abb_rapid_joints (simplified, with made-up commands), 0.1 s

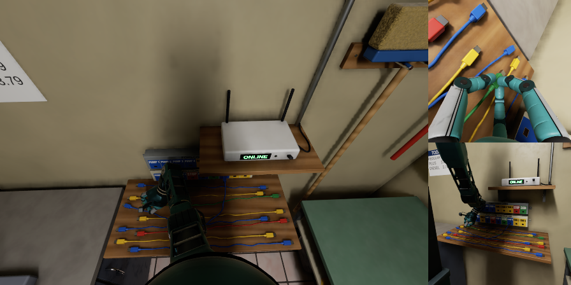R joints -19 33 47 33 -101 -10, 493 295 936, 15 66 -73, 93 16 34, 8, tips 0 -16 152, 3 2 150, -14 8 152. Torso joints 834. Base. Camera 110 -2 1733, 68 -2 -73, -3 -100 0
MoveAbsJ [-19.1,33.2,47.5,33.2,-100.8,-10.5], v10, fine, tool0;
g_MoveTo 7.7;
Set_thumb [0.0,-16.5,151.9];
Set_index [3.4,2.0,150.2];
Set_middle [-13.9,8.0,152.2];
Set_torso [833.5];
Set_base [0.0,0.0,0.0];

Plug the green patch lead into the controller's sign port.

MoveAbsJ [-19.2,32.9,49.6,33.4,-102.3,-9.5], v100, fine, tool0;
g_MoveTo 0.0;
Set_thumb [0.0,-10.3,149.5];
Set_index [2.9,1.0,150.3];
Set_middle [-5.9,2.0,147.7];
Set_base [-0.1,0.0,0.0];
